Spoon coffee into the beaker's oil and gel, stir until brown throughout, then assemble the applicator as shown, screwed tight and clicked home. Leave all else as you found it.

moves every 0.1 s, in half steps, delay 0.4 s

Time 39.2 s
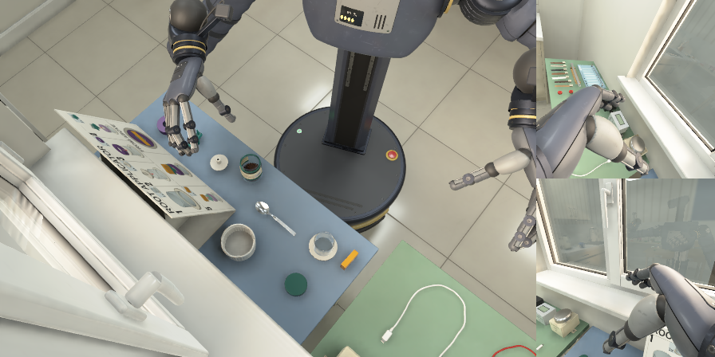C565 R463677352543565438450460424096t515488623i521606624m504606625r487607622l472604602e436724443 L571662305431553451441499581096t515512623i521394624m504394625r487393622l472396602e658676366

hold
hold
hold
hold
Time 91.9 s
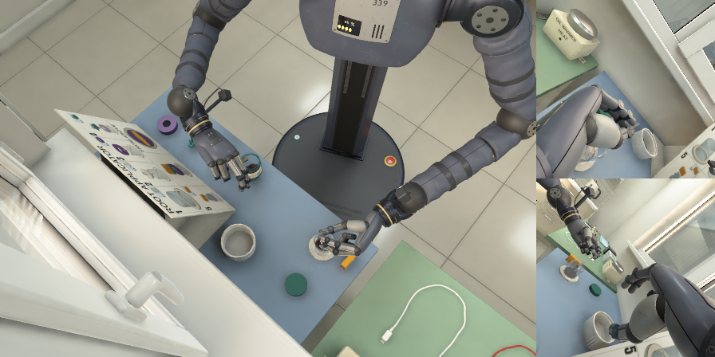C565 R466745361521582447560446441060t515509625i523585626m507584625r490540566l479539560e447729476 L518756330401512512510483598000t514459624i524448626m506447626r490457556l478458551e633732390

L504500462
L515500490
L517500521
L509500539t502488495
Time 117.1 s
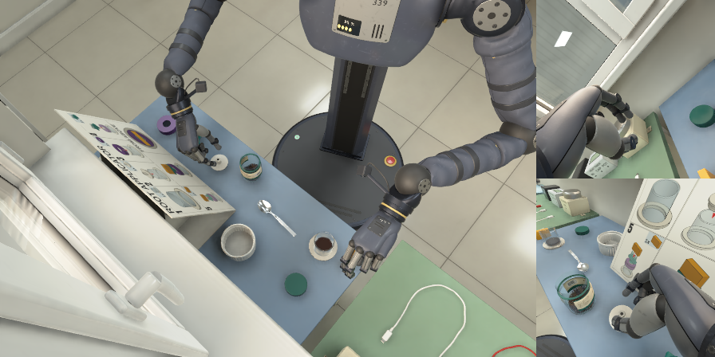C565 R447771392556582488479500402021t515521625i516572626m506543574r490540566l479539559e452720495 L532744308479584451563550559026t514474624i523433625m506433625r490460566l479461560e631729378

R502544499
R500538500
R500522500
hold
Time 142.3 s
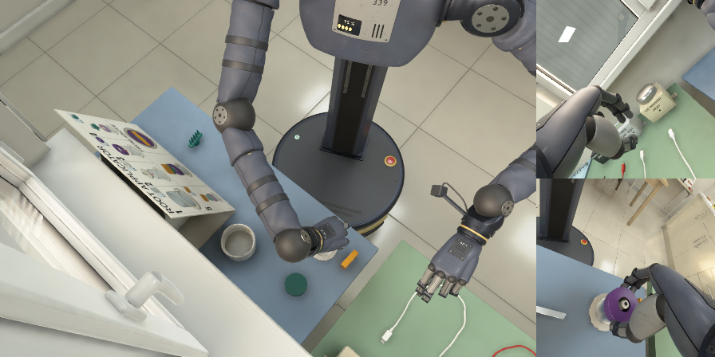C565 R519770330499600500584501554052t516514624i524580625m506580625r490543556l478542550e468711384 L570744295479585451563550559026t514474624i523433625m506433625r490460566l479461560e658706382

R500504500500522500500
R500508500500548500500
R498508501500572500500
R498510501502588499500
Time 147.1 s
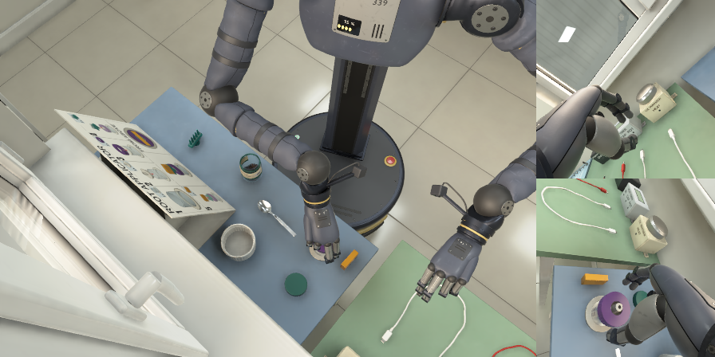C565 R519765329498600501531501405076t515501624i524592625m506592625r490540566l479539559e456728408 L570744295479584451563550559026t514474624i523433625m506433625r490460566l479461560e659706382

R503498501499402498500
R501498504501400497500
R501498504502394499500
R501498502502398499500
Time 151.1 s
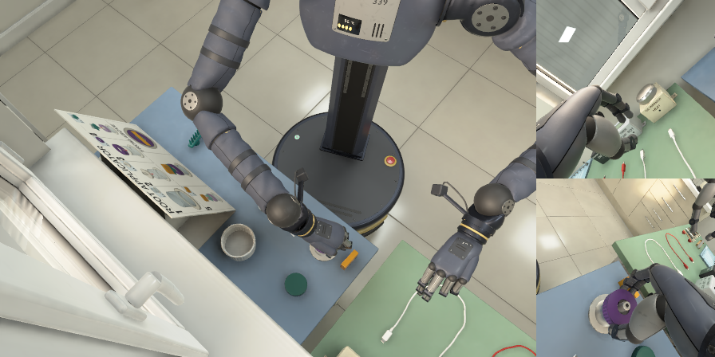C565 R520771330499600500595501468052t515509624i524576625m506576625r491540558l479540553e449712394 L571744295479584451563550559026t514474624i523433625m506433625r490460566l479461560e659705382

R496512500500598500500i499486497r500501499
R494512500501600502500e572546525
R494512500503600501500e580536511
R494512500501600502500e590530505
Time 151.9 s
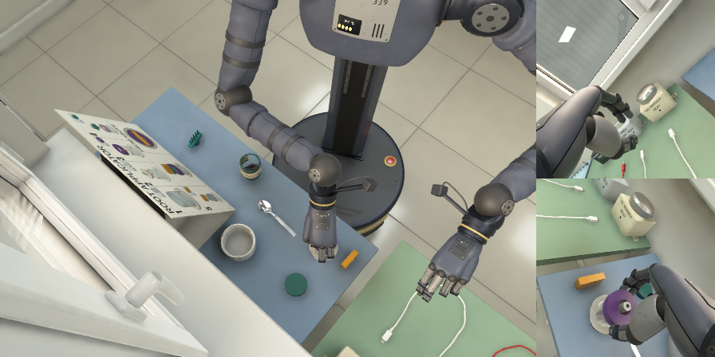C565 R519772329501600500483500401052t514509624i524575625m506576625r490542556l478541551e464733411 L571744295479584451563550559026t514474624i523433625m506433625r490460566l479461560e659705382

R496500501501510502500t503527496i498488498m500488497r500501499
R498498501t501511499i499495499m500495499
Rt499500500i500501500m500501500r500499500
Rt499498500i500502500m500502500r500499500
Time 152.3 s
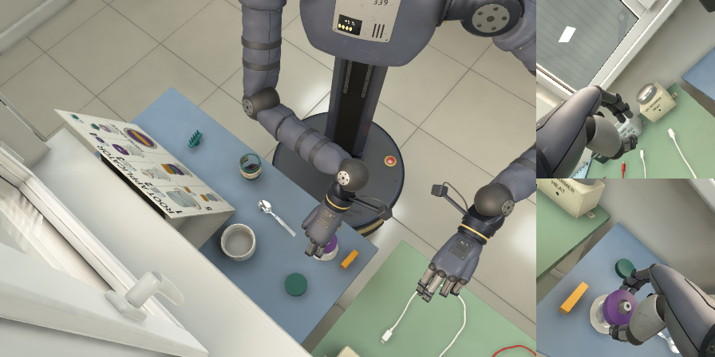C565 R519772329501600499434500425052t514509624i524575625m506576625r490542556l478541551e481736409 L571744295479584451563550559026t514474624i523433625m506433625r490460566l479461560e659706382

Rt499497500i500503500m500503500
Rt500497500i500504500m500504500
Rt500492500i500512500m500512500r500499502l500500502
Ri500513500m500513500r500499506l500499503
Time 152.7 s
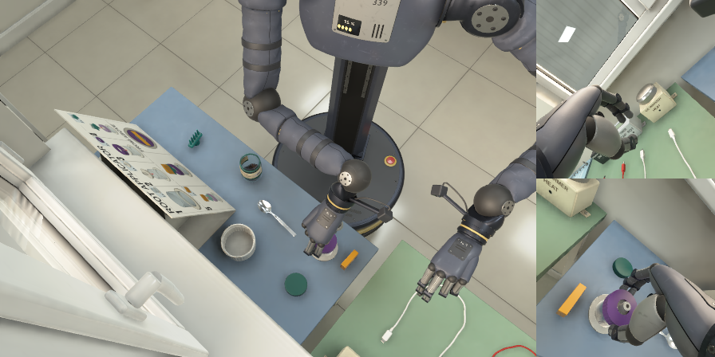C565 R519771329500600499433500426055t515507624i524577625m506577625r490542556l478541551e482735408 L570744295479585451563550559026t514474624i523433625m506433625r490460566l479461560e659706382

Rt500497500r500499505l501498506
Rt500501500
Rr500501504l500500503
Rl500500502
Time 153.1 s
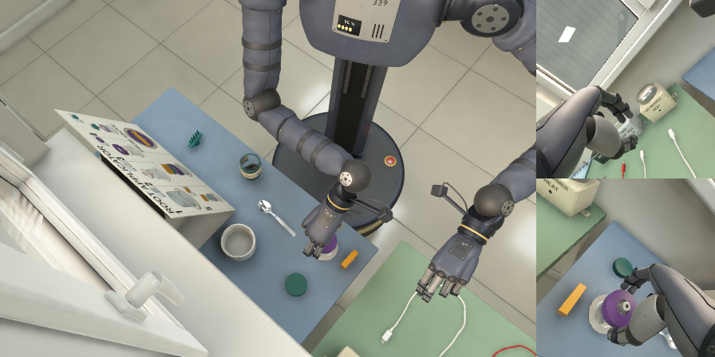C565 R519771329500600500433500426069t515501624i524585625m506585625r490541557l478541552e482735408 L570744295479585451563550559026t514474624i523433625m506433625r490460566l479461560e659705382

Rl500500502
Rr500500502l500499502
hold
Rr500499501
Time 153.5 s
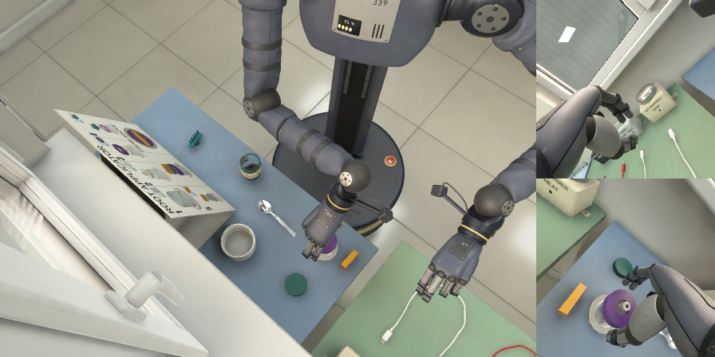C565 R519771329500600500433500426077t515500624i524592625m506592625r490541563l479540557e482735408 L570744295479585451563550559026t514474624i523433625m506433625r490460566l479461560e659705382

R498490501
R499478503500498500500
R500474500500478500500
R502476499500454500500
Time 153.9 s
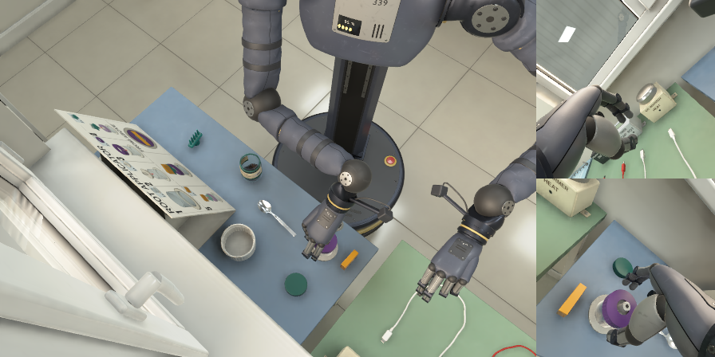C565 R519771329500600500433500426076t515501624i524592625m506592625r490541565l478539559e482735408 L570744295479585451563550559026t514474624i523433625m506433625r490460566l479461560e659705382

R501484497500426500500e422488504
R502492499500402500500e399478502
R500498500500390500500e392466500
R503500501502388499500
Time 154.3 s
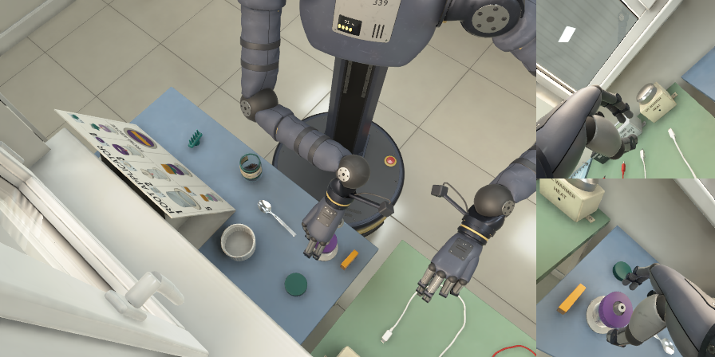C565 R519767329500600500442500419076t515501624i524592625m506592625r490540566l478539559e480735408 L571744295479584451563550559026t514474624i523433625m506433625r490460566l479461560e659705382

R503498501501390497500
R503500503501392497500
R503498501499398498500
R500498500499404498500
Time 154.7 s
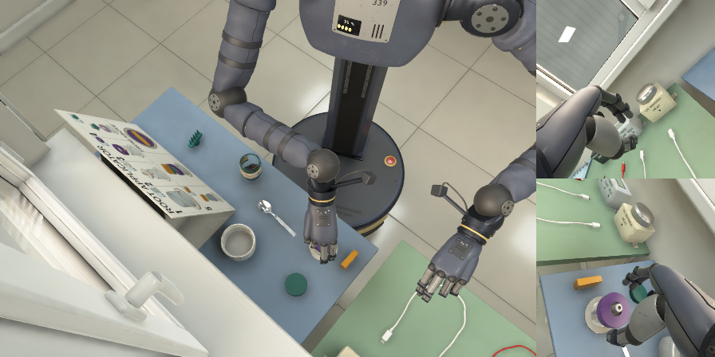C565 R519766329499600500499500400076t515501624i524592625m506592625r490540566l478539559e461730408 L570744295479585451563550559026t514474624i523433625m506433625r490460566l479461560e659706382

R500500500501406497500
R501500502501406497500
R501498502501402497500
R501498504502396499500e555460433
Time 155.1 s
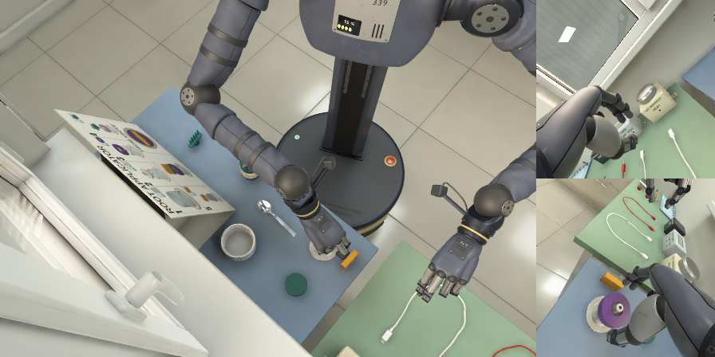C565 R520766330499600500577501436076t515501624i524592625m506592625r490540566l478539559e447718402 L570744295479584451563550559026t514474624i523433625m506433625r490460566l479461560e659705382

R501500504502394499500
R500498500500410500500
R501498502502432499500
R499498503502462499500
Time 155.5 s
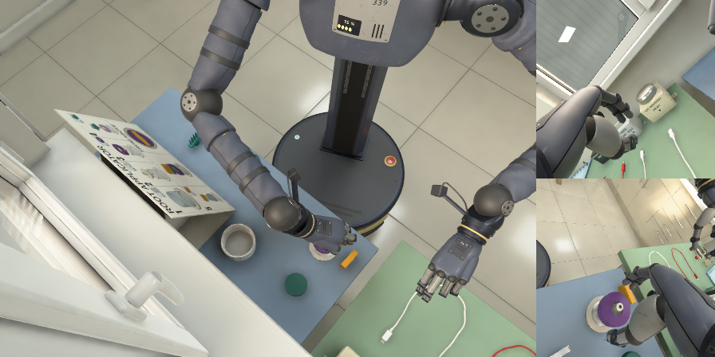C565 R520766330500600500600500502076t515501624i524592625m506592625r490540566l478539559e450710392 L570744295479585451563550559026t514474624i523433625m506433625r490460566l479461560e659706382

hold
hold
R500500500499500503500
hold
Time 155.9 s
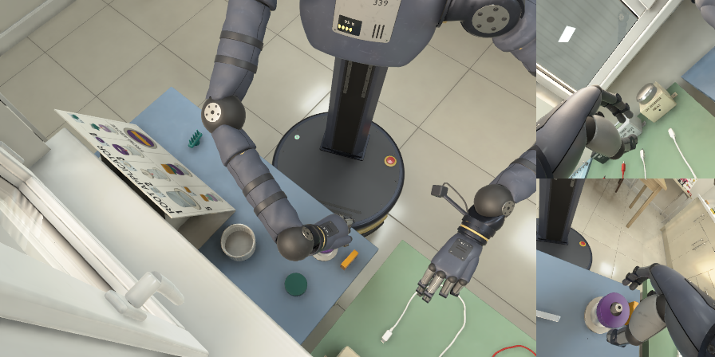C565 R520765330501600500581499558076t515501624i524592625m506592625r490540566l478539559e463703380 L571744295479585451563550559026t514474624i523433625m506433625r490460566l479461560e659706382

R502500499500500500500
R500500500
R500502500
R500514500
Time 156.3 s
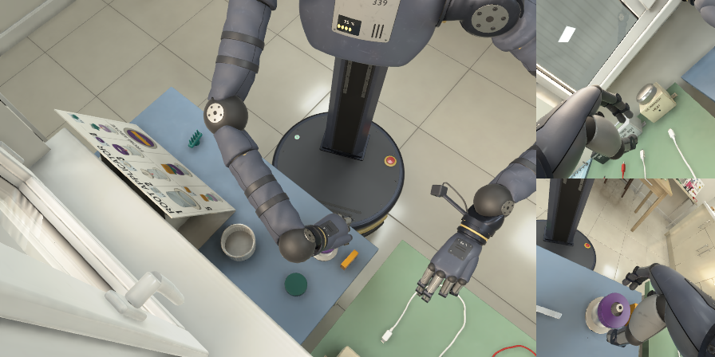C565 R520765331500600500580500560076t515501624i524592625m506592625r490540566l478539559e465703379 L570744295479585451563550559026t514474624i523433625m506433625r490460566l479461560e659705382

R502528499
R501528502
R501520502t500506500i500494500m500496500
R500510500t500507500m500495500
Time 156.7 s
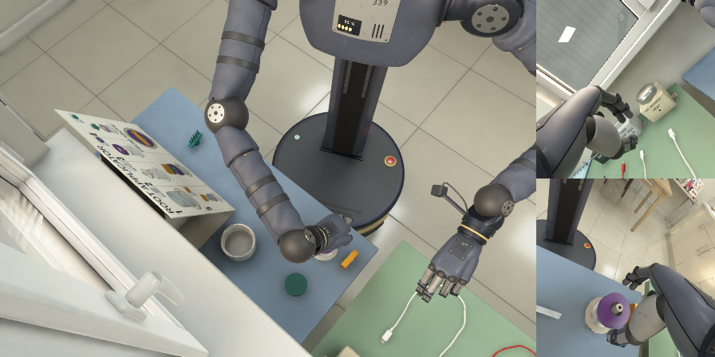C565 R520766330500600500580500560076t515501624i524592625m506592625r490540566l478539559e465703379 L570744295479585451563550559026t514474624i523433625m506433625r490460566l479461560e659705382

Ri500494500m500495500
R500500500t500506500i500494500m500495500
Rt500506500i500494500m500495500
Rt500501500i500494500m500495500
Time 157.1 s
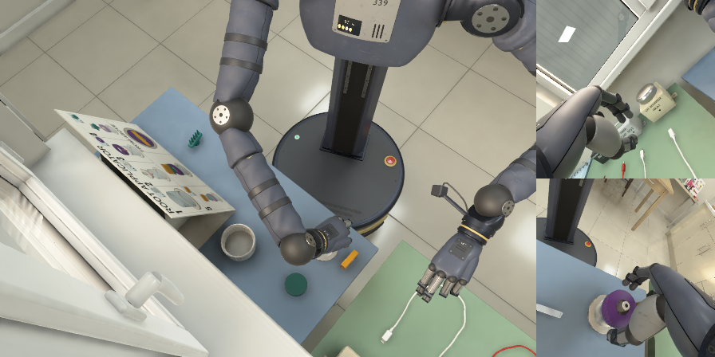C565 R520771331500600500580500560071t515503624i524589625m506590625r490540566l478539559e468705380 L570744295479585451563550559026t514474624i523433625m506433625r490460566l479461560e659705382

Ri500495500m500495500
Ri500495500m500495500
Ri499500500m500495500
Rm500495500
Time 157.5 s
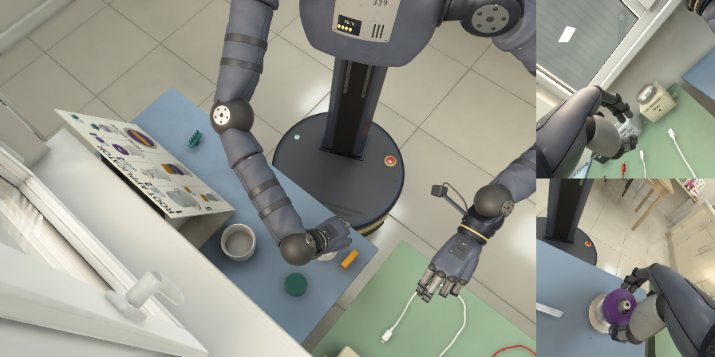C565 R520771330500600500580500560059t515509624i524581625m506584625r490540566l478539559e468705380 L570744295479585451563550559026t514474624i523433625m506433625r490460566l479461560e659705382

Rm500495500
Rt501508500i500497500m500498499
Rt501519499i500491499m500493498r500500498l501501498
Rt502530496i499486498m500488496r500500497
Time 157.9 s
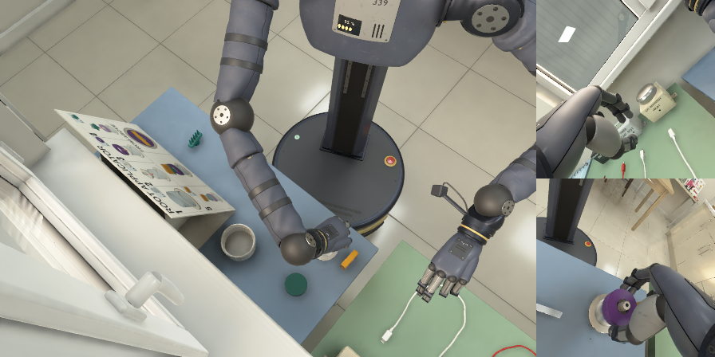C565 R520771331500600500580500560056t515507624i524579625m506578625r490540566l478539559e468705380 L570744295479585451563550559026t514474624i523433625m506433625r490460566l479461560e659705382

R500500500500504500500t502530495i499486498m500486496l501501497
R500504500500522500500t502531495i499484498m500484496r500500497e478504509
R500508500500544500500r500500497l500500498
R499510498500570500500i498484497l500500498
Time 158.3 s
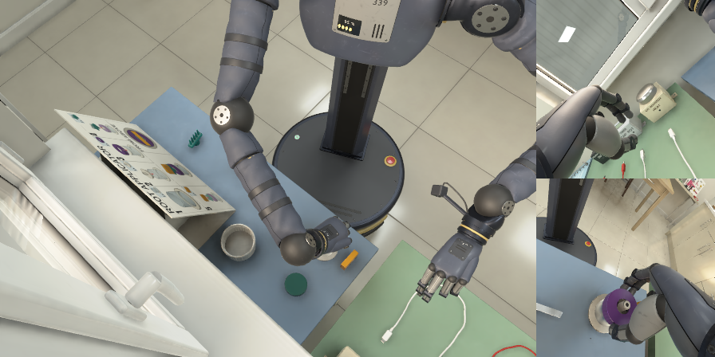C565 R520771330500600500580500560053t515510624i524578625m506577625r490540565l479539558e468705380 L570744295479585451563550559026t514474624i523433625m506433625r490460566l479461560e659705382

R499512496500590500500t504531494m499485496r500500497l500500498
R497512497500598500500e426526558
R497512497500598500500r500501497l500501498
R497512497500594500500e457526554
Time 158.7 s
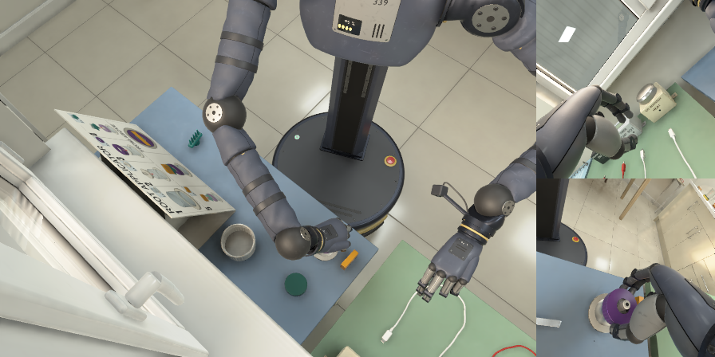C565 R521772330500600500591500541052t514510624i525577625m507577625r490540561l479540556e464706382 L571744295479584451563550559026t514474624i523433625m506433625r490460566l479461560e659705382

R497512497500590500500e475532551
R497512497500588500500m499486496r499501498l500501498e492540549
R497512497500588500500
R497512497500592500500
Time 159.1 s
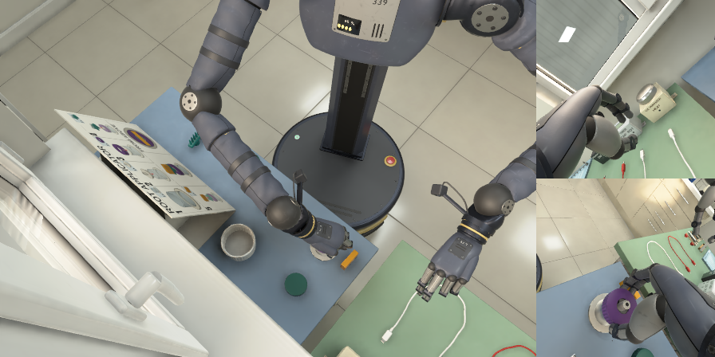C565 R521772330499600500596500472052t515510624i524577625m507576625r491541558l479541553e449711393 L570744295479584451563550559026t514474624i523433625m506433625r490460566l479461560e659706382

R495512498500596500500
R495510498500598500500
R495510498501600502500
R495512498499600503500
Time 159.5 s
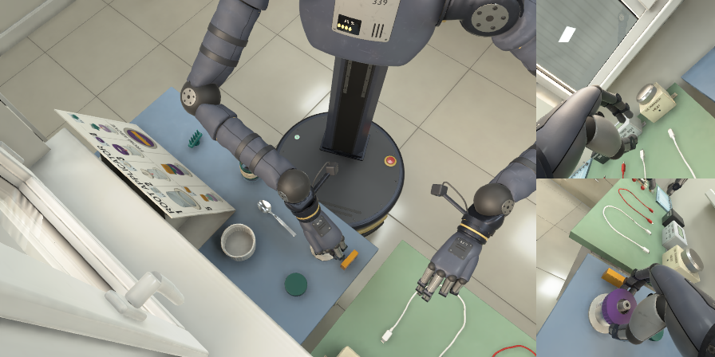C565 R520772329500600500559500420052t515509624i524576625m506576625r490542556l478542551e447718402 L570744295479584451563550559026t514474624i523433625m506433625r490460566l479461560e659706382

R496512500499600503500i499487498m500488497r500501500e598530502
R496510500501592502500e590518494
R496510500501574502500e576508491
R496506501501546502500
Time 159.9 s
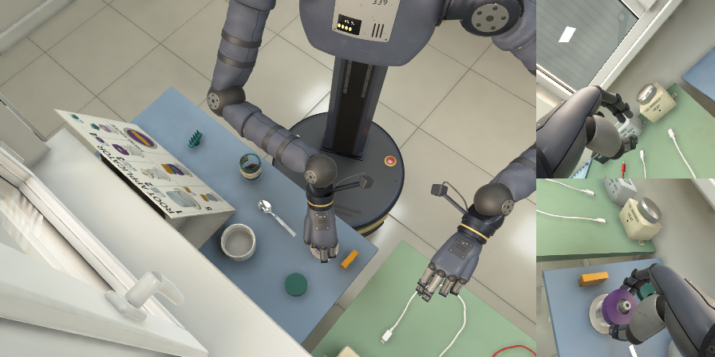C565 R520772329501600500492500400052t514509624i524576625m506575625r490542556l478542551e460730409 L570744295479584451563550559026t514474624i523433625m506433625r490460566l479461560e659706382

R498500501501516502500
R497498499t503517499i499493499m500494499
R497498499501498502500t499500500i500499500m500499500
Rt498498500i500501500m500501500
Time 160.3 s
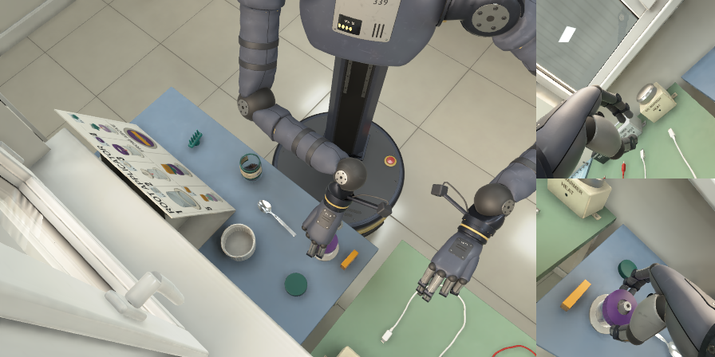C565 R519772329501600499438500422052t513509624i524576625m506575625r490543556l478542551e478735408 L571744295479584451563550559026t514474624i523433625m506433625r490460566l479461560e659705382

Rt498497500i500502500m500502500
Rt499497500i500504500m500504500
Rt500494500i500510500m500510500r500499502l500499501
Rt501493500i500513500m500514500r500497503l501497503
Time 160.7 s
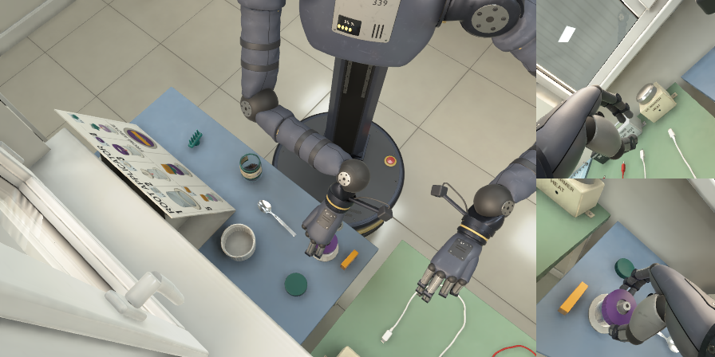C565 R519772329500600500436500423054t514507624i524577625m506576625r490543556l478542551e481735408 L570744295479585451563550559026t514474624i523433625m506433625r490460566l479461560e659705382

Rt502496500r500498506l500499504
Rt502500500r500499504l500499503
Rr500500503l500501504
Rr500500502l501499504
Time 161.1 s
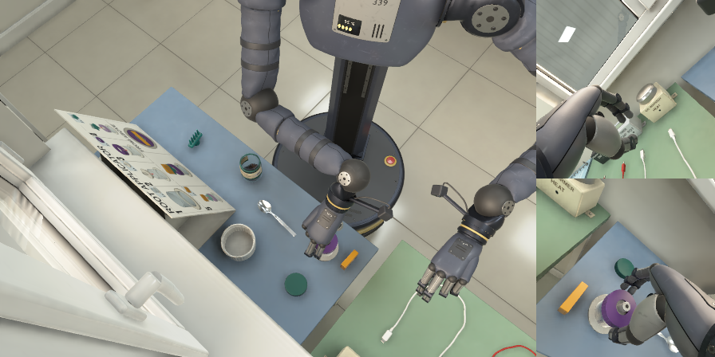C565 R519772329500600500436500423066t513503624i524584625m506583625r490542557l478541551e480735408 L570744295479585451563550559026t514474624i523433625m506433625r490460566l479461560e659705382

Rr500500502l501499504
Rr500500502
Rr500500502
Rr500500502
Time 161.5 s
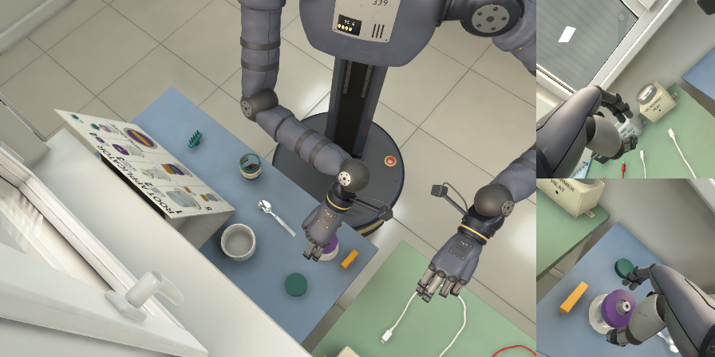C565 R519772329500600500436500423076t515501624i524592625m507592625r490540562l478540556e480735408 L570744295479585451563550559026t514474624i523433625m506433625r490460566l479461560e659705382

hold
R500494500
R500484500
R500476500500486500500
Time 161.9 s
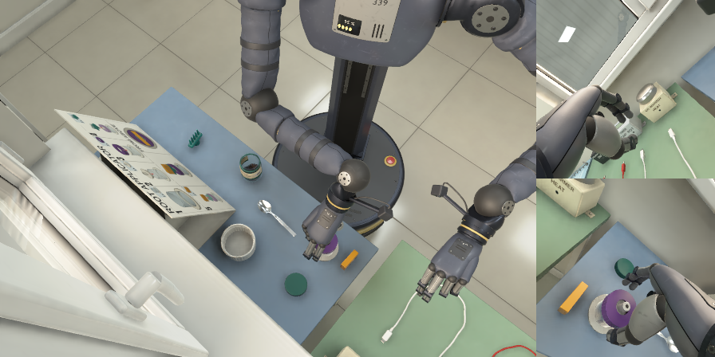C565 R519772329500600500436500423076t515501624i524592625m507592625r490540565l479539559e480735408 L570744295479585451563550559026t514474624i523433625m506433625r490460566l479461560e659705382

R500474500500462500500
R500480500500434500500
R502490499500408500500e406480503
R502498499500394500500e394468500
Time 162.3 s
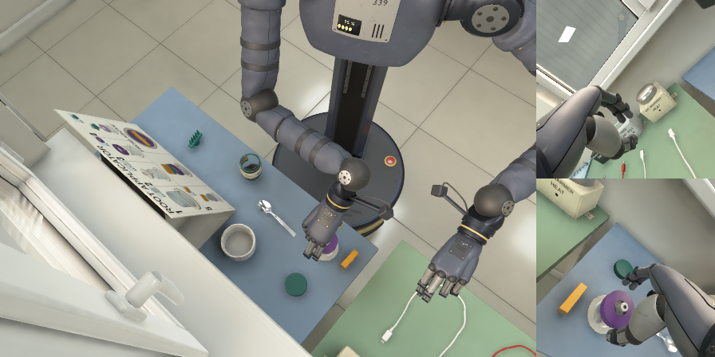C565 R519769329500600500437500422076t515501624i524592625m507592625r490540566l479539559e480735408 L570744295479585451563550559026t514474624i523433625m506433625r490460566l479461560e659705382

R502500499499390498500
R504500500501390497500
R503498503501390497500
R503498501501396497500
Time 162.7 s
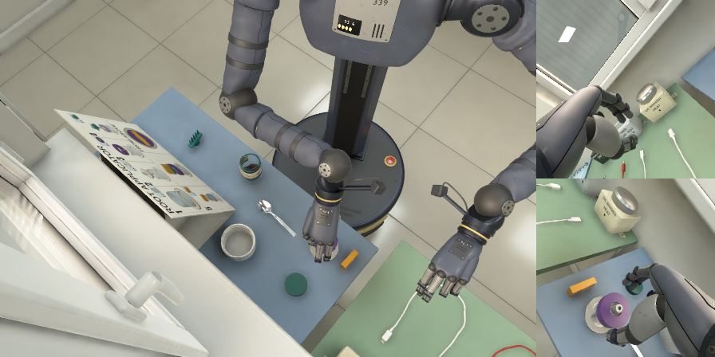C565 R519766329499600500486500401076t515501624i524592625m506592625r490540566l479539559e467732408 L570744295479584451563550559026t514474624i523433625m506433625r490460566l479461560e659705382

R500498500499402498500
R501498502499406498500
R501500502501406497500e514456449
R501500502501404497500
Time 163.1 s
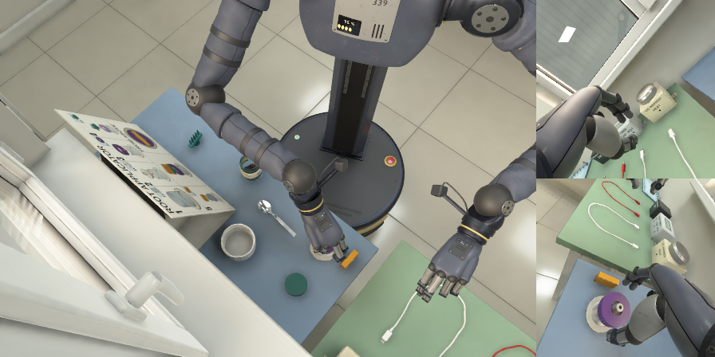C565 R520766329499600500563501422076t515501624i524592625m506592625r490540566l479539559e449722405 L570744295479584451563550559026t514474624i523433625m506433625r490460566l479461560e659706382

R501500502502398499500
R501500504502392499500e574464431
R501498504502404499500
R501498502500424500500
